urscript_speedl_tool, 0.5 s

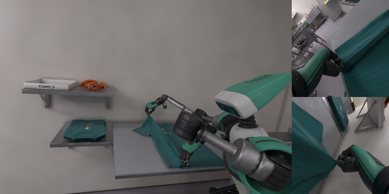R 66 423 1417, -14 88 45, -97 -4 -22, 0, tips 15 49 121, 21 57 126, 4 52 124, -12 50 122, -28 52 109. L 271 503 817, 1 100 -1, 98 -1 21, 0, tips 16 -45 121, 18 -59 125, 5 -55 124, -12 -52 122, -27 -54 109. Base. Camera 1354, 2 19 98, 100 -9 0

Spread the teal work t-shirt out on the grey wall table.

speedl(in_tool([0.000, 0.000, 0.000, 0.00, 0.00, 0.00]), a=5) # right
rq_move(255) # right
set_thumb([0.000, 0.000, 0.000]) # right
set_index([0.000, 0.000, 0.000]) # right
set_middle([0.000, 0.000, 0.000]) # right
set_ring([0.000, 0.000, 0.000]) # right
set_little([0.000, 0.000, 0.000]) # right
speedl(in_tool([0.001, 0.001, 0.001, 0.00, 0.00, 0.00]), a=5) # left
rq_move(181) # left
set_thumb([-0.009, 0.091, 0.030]) # left
set_index([0.003, -0.054, 0.015]) # left
set_middle([-0.001, -0.037, 0.008]) # left
set_ring([-0.001, -0.030, 0.000]) # left
set_little([-0.002, -0.027, 0.000]) # left
set_base([0.000, 0.000, 0.000])
